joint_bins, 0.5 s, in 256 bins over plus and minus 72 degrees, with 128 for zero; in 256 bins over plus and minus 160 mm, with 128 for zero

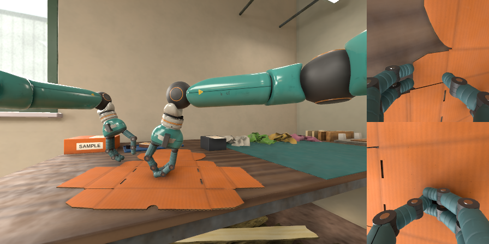R joints 110 35 -74 88 -100 69 -14, 550 78 16, 18 29 -94, 5 -96 -29, 0, tips 0 -3 143, 12 1 144, -12 0 142. L joints 98 54 -54 50 -78 87 -74, 669 227 38, 0 -43 -90, -1 -90 43, 39, tips 0 29 146, 12 -27 147, -12 -27 147. Torso joints 369. Base. Head 0 0. Camera 182 0 165, 100 0 0, 0 -100 0

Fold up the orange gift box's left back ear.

128 128 128 127 128 128 128 0 128 128 128 128 128 128 128 128 128 127 127 128 127 128 127 127 80 128 128 128 128 128 128 128 128 128 128 128 128 128 128 128
